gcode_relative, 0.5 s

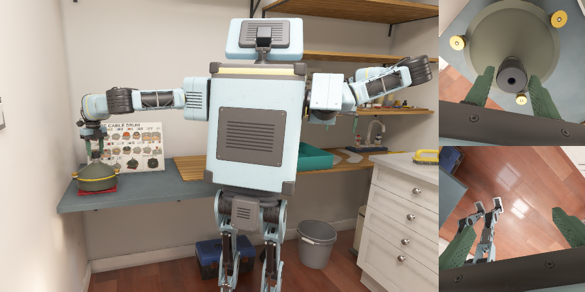R 326 -348 1117, 0 0 -100, 0 -100 0, 110. L -92 760 983, 0 0 -100, 95 -31 0, 49. Base. Camera -1109 -191 1359, 92 30 -25, 31 -95 3

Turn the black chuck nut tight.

T2 G91 G1 X-0.4 Y0.0 Z0.1 A-0.2 B-0.1 C59.7 S49.5
